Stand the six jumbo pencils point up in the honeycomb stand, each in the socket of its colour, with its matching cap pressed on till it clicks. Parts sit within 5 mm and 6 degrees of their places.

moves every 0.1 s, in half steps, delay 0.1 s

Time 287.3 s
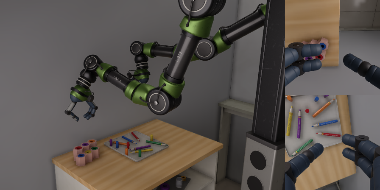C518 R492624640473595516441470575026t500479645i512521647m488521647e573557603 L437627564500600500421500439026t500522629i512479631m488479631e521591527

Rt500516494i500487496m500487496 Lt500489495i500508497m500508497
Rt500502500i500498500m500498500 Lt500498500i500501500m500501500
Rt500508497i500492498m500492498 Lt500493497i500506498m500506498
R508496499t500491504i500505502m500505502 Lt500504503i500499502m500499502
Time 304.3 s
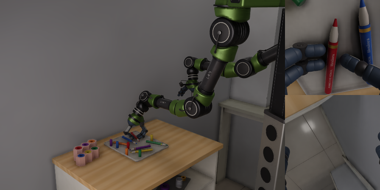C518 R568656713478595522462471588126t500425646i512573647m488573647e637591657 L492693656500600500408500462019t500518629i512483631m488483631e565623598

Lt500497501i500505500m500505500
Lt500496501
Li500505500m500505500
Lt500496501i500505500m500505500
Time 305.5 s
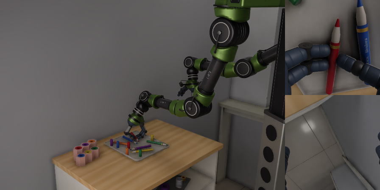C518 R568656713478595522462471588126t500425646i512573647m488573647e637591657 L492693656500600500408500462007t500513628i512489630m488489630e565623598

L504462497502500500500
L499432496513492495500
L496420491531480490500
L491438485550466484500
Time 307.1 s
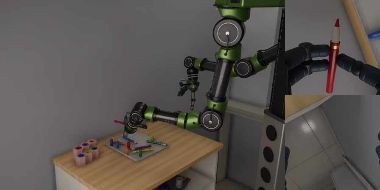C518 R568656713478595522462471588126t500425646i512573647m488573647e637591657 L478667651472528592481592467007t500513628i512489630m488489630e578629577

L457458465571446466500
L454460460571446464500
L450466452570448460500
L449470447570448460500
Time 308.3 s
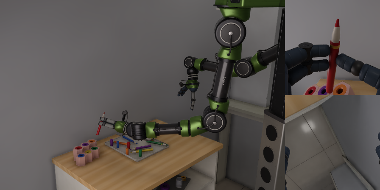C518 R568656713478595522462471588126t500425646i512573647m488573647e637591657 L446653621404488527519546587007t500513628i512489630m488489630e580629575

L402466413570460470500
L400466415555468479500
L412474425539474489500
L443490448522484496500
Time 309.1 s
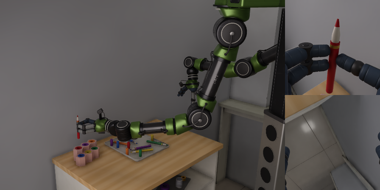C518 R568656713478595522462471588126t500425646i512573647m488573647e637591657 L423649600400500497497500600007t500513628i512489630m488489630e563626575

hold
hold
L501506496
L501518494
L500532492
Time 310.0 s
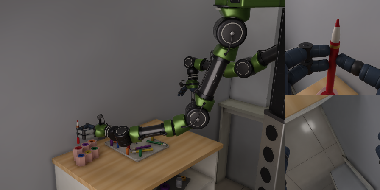C518 R568656713478595522462471588126t500425646i512573647m488573647e637591657 L423656599400500497497500600007t500513628i512489630m488489630e560625576

L504522497
L502516498502500498500
L502518498
L502522500
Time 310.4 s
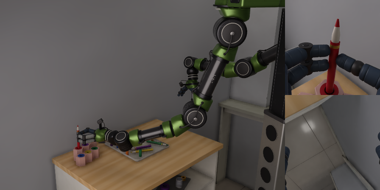C518 R568656713478595522462471588126t500425646i512573647m488573647e637591657 L423661599400500497497500600007t500513628i512489630m488489630e558625576

L502524500
L502526500
L504526499
L504522499
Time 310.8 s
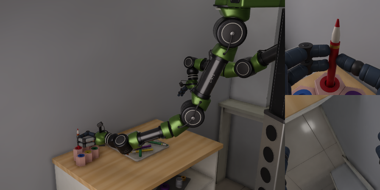C518 R568656713478595522462471588126t500425646i512573647m488573647e637591657 L423666599400501497497500600007t500513628i512489630m488489630e555624576

L504514497
L502506498
hold
hold
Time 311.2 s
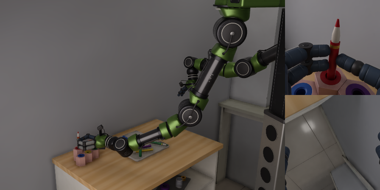C518 R568656713478595522462471588126t500425646i512573647m488573647e637591657 L423669599400501497497500600007t500513628i512489630m488489630e553623576

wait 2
Lt500499500i500501500m500501500
Lt500499500i500501500m500501500
Lt500502500i500498500m500498500
Lt500503500i500497500m500497500
Lt500504500i500496500m500496500
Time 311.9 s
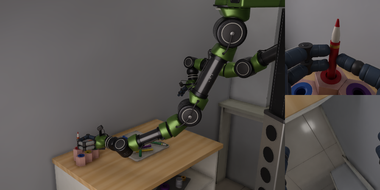C518 R568656713478595522462471588126t500425646i512573647m488573647e637591657 L423670599400501497497500600008t500514629i512489631m488489631e552623576

Li500495500m500495500
hold
Lt500501501
hold
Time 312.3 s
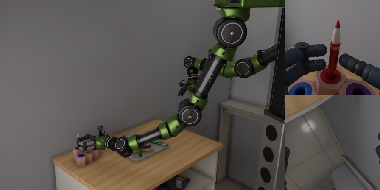C518 R568656713478595522462471588126t500425646i512573647m488573647e637591657 L423670599400501497497500600017t500518629i512484631m488484631e552623576

hold
hold
hold
hold
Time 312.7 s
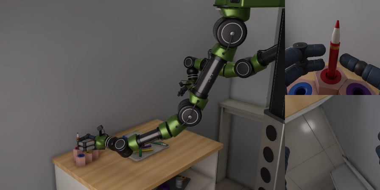C518 R568656713478595522462471588126t500425646i512573647m488573647e637591657 L423670599400501497497500600018t500518630i512483631m488483631e552623576

hold
hold
hold
hold
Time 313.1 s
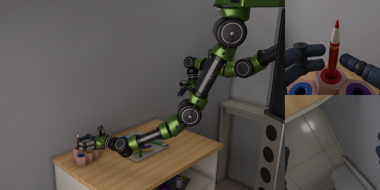C518 R568656713478595522462471588126t500425646i512573647m488573647e637591657 L423670599400501497497500600018t500518630i512483631m488483631e552623576

hold
L516494499
L535488500496500503500
L562478503481504510500
L576468506463510519500
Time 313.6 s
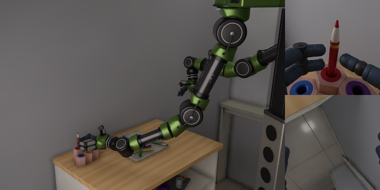C518 R568656713478595522462471588126t500425646i512573647m488573647e637591657 L425669599400501497497500600018t500518630i512483631m488483631e555624576

L575464510443516531500
L562464517430522538500
L549468523423526543500
L542472527421528544500
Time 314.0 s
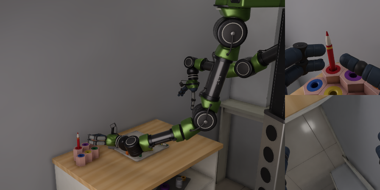C518 R568656713478595522462471588126t500425646i512573647m488573647e637591657 L437663601401486507503529596018t500518630i512483631m488483631e569628574

L540476531421530544500
L541478533421530544500
L541484535421532544500
L541486535421534544500
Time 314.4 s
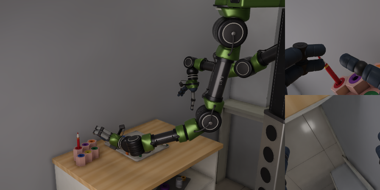C518 R568656713478595522462471588126t500425646i512573647m488573647e637591657 L444659607411471535504572570018t500518630i512483631m488483631e573628573

L543494535423536543500
L543500535423538543500
L545506534424540541500
L545510532424540539500
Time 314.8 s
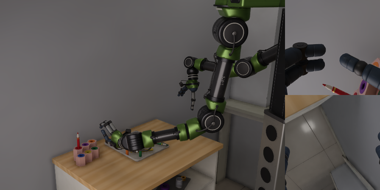C518 R568656713478595522462471588126t500425646i512573647m488573647e637591657 L452658614429474566492595529018t500518630i512483631m488483631e575629573

L547514532424542539500
L546516530424544539500
L546518528424546537500
L545520524425546535500
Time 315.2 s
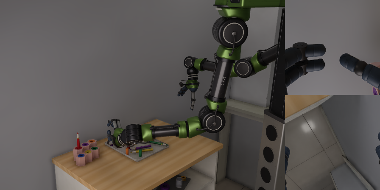C518 R568656713478595522462471588126t500425646i512573647m488573647e637591657 L460661621453497588471595488018t500518630i512483631m488483631e576629573

L543520520425548535500
L542520516425550533500
L539518515425550533500
L537518511424550531500
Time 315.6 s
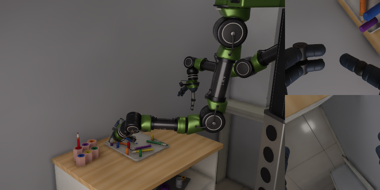C518 R568656713478595522462471588126t500425646i512573647m488573647e637591657 L468666625477532592445573461018t500518630i512483631m488483631e577629574

L536516507426552528500
L534514506426552526500
L532514506425554524500
L532514506425554522500
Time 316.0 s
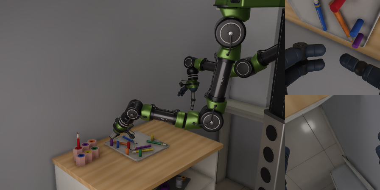C518 R568656713478595522462471588126t500425646i512573647m488573647e637591657 L475670626495568573421541456018t500518630i512483631m488483631e576629575

L532514508424554520500
L530512510424554518500
L529510515426554516500
L527508515432550515500
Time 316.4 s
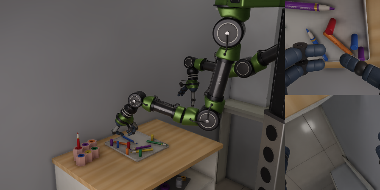C518 R568656713478595522462471588126t500425646i512573647m488573647e637591657 L480674627502594535405513473018t500518630i512483631m488483631e575629578

L521512512451536511500
L513518506471522508500
L506516501
L504508499496504501500
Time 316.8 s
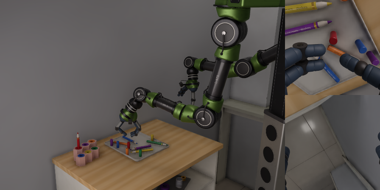C518 R568656713478595522462471588126t500425646i512573647m488573647e637591657 L483676629500600502400500495018t500518630i512483631m488483631e574628582

hold
hold
hold
L504510499
L504522497
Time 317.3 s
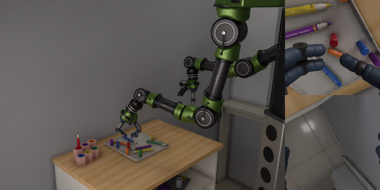C518 R568656713478595522462471588126t500425646i512573647m488573647e637591657 L484678629500600500400500496018t500518630i512483631m488483631e574628582

L504534497
L502536498500498500500
L502534498
L502528500
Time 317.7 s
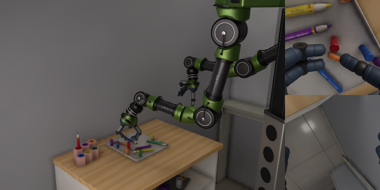C518 R568656713478595522462471588126t500425646i512573647m488573647e637591657 L484683628500600500400500496018t500518630i512483631m488483631e574628582

L502520500
L504514499
hold
hold
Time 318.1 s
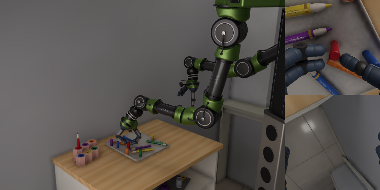C518 R568656713478595522462471588126t500425646i512573647m488573647e637591657 L484687629500600500400500495018t500518630i512483631m488483631e574628582

hold
L502498498t500496500i500504500m500504500
Lt500495500i500505500m500505500
Lt500495500i500505500m500505500
L502498498t500495500i500505500m500505500
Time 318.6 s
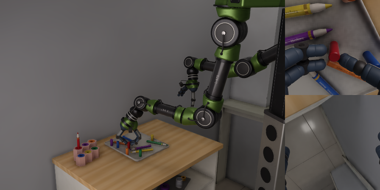C518 R568656713478595522462471588126t500425646i512573647m488573647e637591657 L484688628500600500400500495012t500515630i512486631m488486631e574628582

Lt500499500i500501500m500505500
Lt500501500m500505500
Li500500499m500505500
Lt500499499i500501499m500503500
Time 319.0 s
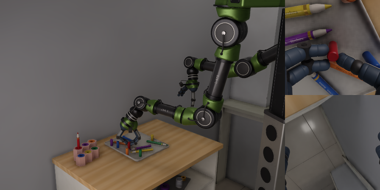C518 R568656713478595522462471588126t500425646i512573647m488573647e637591657 L484688628500600500400500495008t500514630i512487631m488491631e574628582

Lt500496498i500503499m500501499
hold
hold
hold
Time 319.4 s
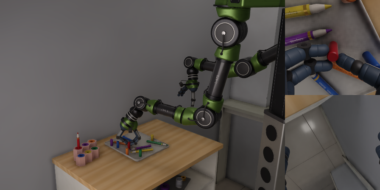C518 R568656713478595522462471588126t500425646i512573647m488573647e637591657 L484688628500600500400500495005t500512629i512487631m488493630e574628582

Li500503498
hold
hold
L502482498
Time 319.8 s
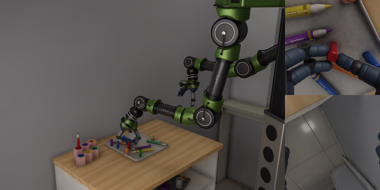C518 R568656713478595522462471588126t500425646i512573647m488573647e637591657 L484688628500600500400500495005t500512629i512487631m488493630e574628582

L499462496
L482432491500496500500
L458414482502492502500
L422408466503484504500
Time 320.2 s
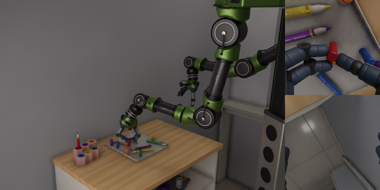C518 R568656713478595522462471588126t500425646i512573647m488573647e637591657 L483683628500600500400500495005t500512629i512487631m488493630e574628582

L393416451503480506500
L373424443503476504500
L366428438501476504500
L366428436501478504500
